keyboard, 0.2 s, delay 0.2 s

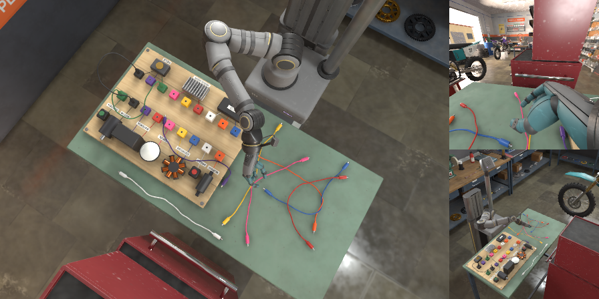R 126 1035 145, 53 71 -47, -66 0 -75, 16, tips 13 19 105, 13 60 105, 5 36 62. Base. Camera 1159, 0 97 24, 100 0 0

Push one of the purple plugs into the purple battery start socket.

> d2 f4 s1
